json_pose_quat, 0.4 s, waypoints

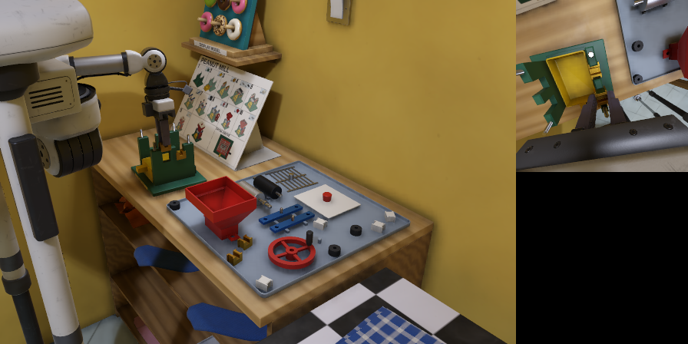R 586 218 149, -2 -14 -99, -20 -97 14, 21. Base. Camera -77 -887 693, 61 65 -46, 73 -68 1
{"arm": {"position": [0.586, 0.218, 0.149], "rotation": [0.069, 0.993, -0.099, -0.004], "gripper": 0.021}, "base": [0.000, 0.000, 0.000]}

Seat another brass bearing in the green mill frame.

{"arm": {"position": [0.586, 0.218, 0.119], "gripper": 0.000}}
